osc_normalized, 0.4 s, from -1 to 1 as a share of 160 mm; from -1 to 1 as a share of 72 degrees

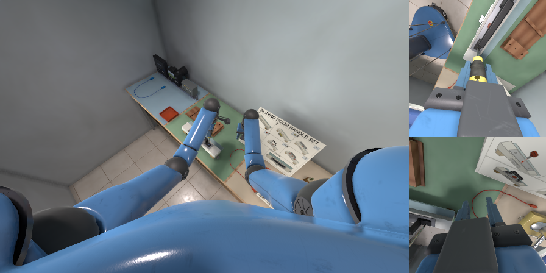R 540 -300 894, 0 0 -100, -33 -94 0, 40. L 536 -82 997, 0 0 -100, 88 -47 0, 33. Base. Camera 97 -7 1684, 51 -5 -86, -10 -100 0

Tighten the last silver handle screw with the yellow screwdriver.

[0.000, 0.000, 0.000, 0.000, 0.000, 0.000, 0.14, -0.004, 0.012, -0.001, -0.002, 0.001, -0.713, 0.52, 0.000, 0.000, 0.000]
